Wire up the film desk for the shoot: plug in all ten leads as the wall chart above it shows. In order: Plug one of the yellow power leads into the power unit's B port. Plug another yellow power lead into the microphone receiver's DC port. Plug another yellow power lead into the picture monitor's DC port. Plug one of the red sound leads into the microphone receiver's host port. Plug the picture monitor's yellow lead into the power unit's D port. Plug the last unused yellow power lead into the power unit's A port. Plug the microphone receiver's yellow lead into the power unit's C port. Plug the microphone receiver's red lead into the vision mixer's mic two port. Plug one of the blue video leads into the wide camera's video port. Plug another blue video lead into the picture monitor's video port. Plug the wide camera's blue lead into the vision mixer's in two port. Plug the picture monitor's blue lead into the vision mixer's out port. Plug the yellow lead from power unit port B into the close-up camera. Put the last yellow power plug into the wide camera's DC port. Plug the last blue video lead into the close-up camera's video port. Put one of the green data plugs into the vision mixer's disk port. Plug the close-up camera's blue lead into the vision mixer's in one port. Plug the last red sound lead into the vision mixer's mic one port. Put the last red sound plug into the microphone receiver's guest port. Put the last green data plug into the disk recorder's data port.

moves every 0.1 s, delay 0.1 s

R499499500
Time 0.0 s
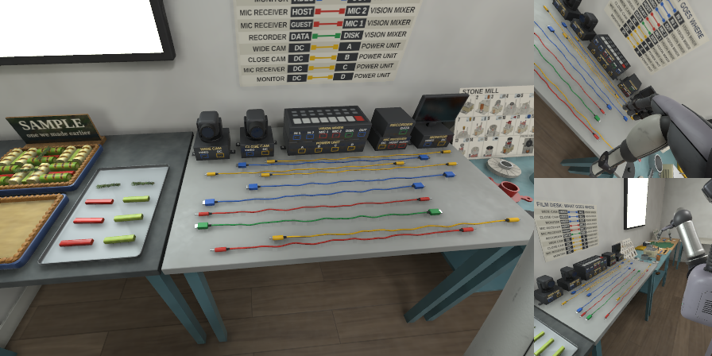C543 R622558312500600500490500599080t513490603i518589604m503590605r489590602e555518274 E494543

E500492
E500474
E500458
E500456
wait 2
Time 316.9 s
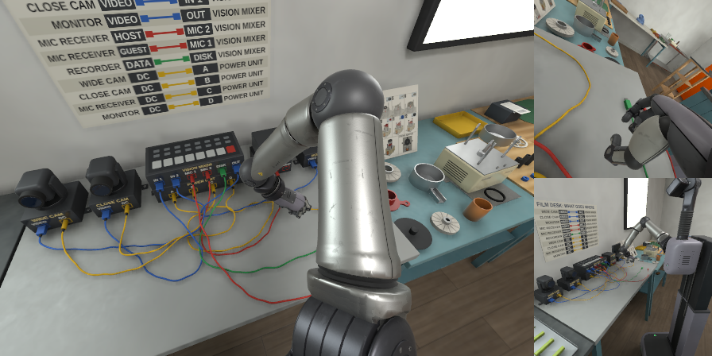C545 R521641358507598520595499470013t514521591i514557591m505536562r492534555e528540323 E451545

hold
hold
R509501488500506500500
R522503477500512500500
R535505464500518500500
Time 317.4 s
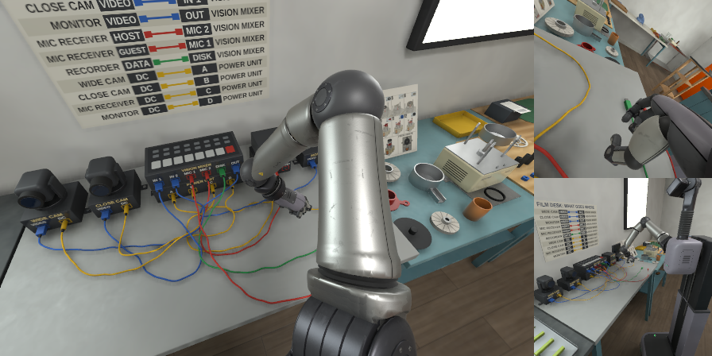C545 R521641357507598519595500469013t514521591i514557591m505536562r492534555e527540323 E451545

R543505455500521500500
R547506450500522500500
R548507448500523500500e516487488
R548508448500523499500e504488490
R546509451500522499500e493489493
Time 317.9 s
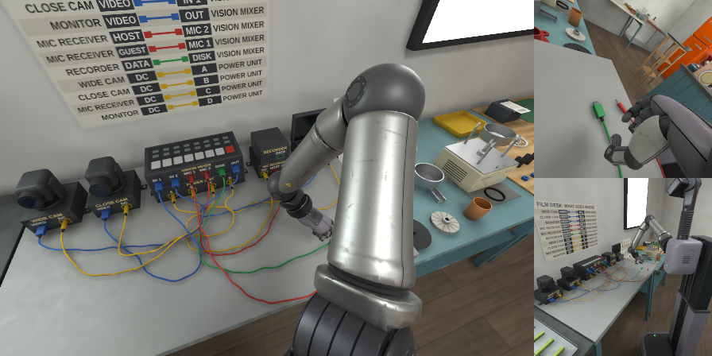C545 R538644339511598517582500443013t514521591i514557591m505536562r492534555e537537319 E451545

R537514461500519499500e493499501
R526518473500514500500
R514515485500508500500
R506509493
hold
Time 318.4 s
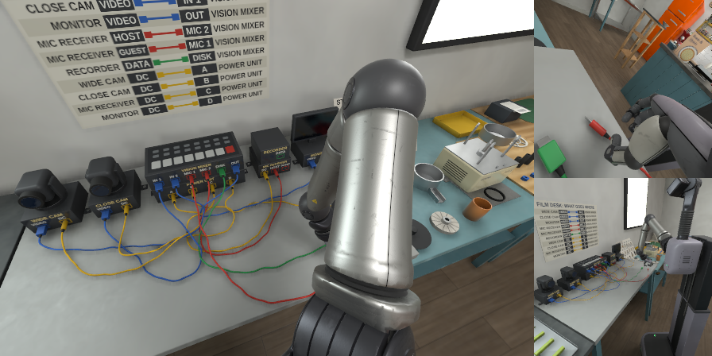C545 R553650324516598514566500425013t514521591i514557591m505536562r492534555e535536319 E451545

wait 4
R499500500
hold
hold
hold
R502506502
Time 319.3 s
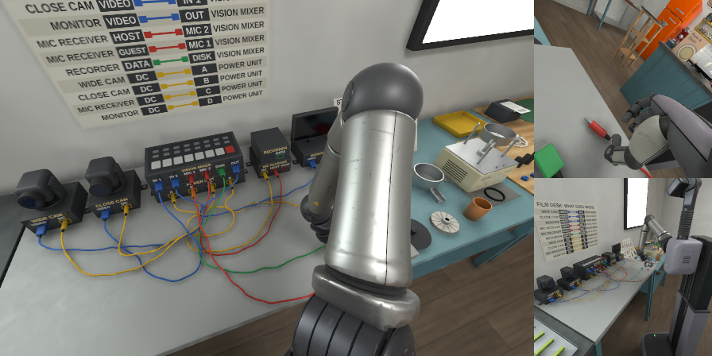C545 R553651324516598514565500424013t514521591i514557591m505536562r492534555e535537319 E451545

R505513504
R506519505
R505522504
R503520502
R501516501
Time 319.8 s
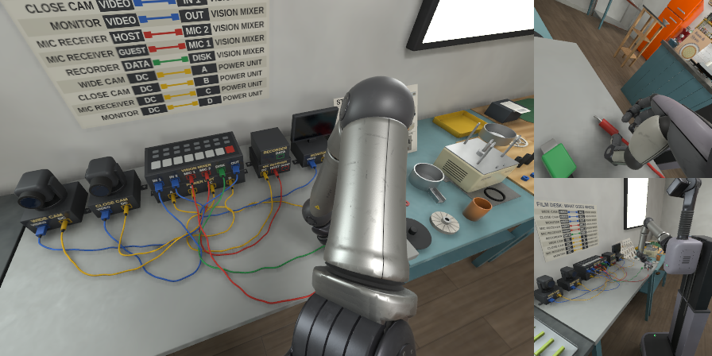C545 R555658326516598513565500424013t514521591i514557591m505536562r492534555e536542322 E451545

R500510500
hold
hold
Rt500504500i500496500
Rt500505500
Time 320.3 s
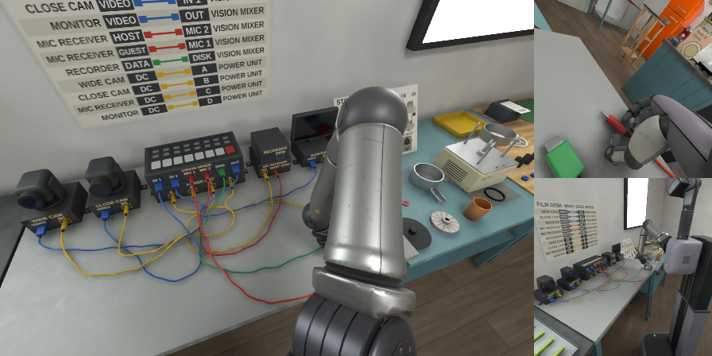C545 R555661326516598514565500424013t514521591i514557591m505536562r492534555e537546325 E451545

Ri501495500
Ri501495500
Ri501495500
Rt500501500i500495500
Rt500502500i500495500
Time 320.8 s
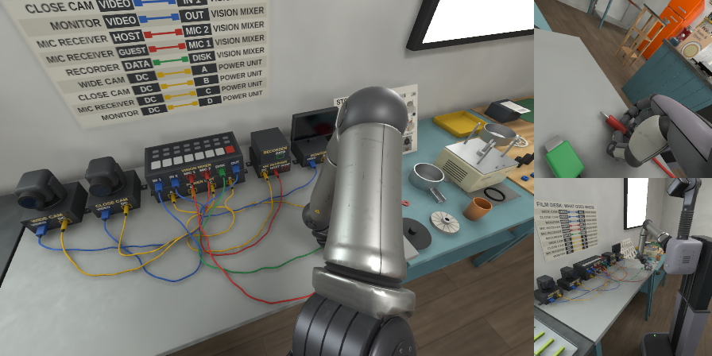C545 R555661326516598514565500424004t514526591i515550592m505536562r492534555e537546325 E451545

Rt501503500i499500500
Rt501507496i501493496m500500499r500500499
Rt503516490i504485489m500500497r500500498
Rt503522485i505479483
Rt503520487m500500497r500500498
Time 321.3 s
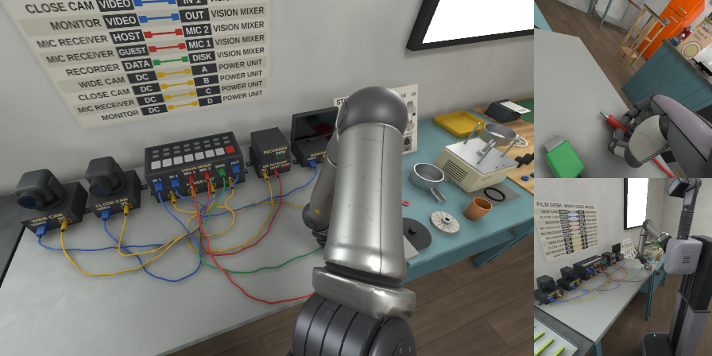C545 R555661326516598514565500424000t515529589i515548591m505536560r492534554e537546325 E451545

Rt503521486i505478483m500500497r500500498
Rr500500498
Rm500500497r500500498
hold
Rm500500497r500500498
R498491502500498500500
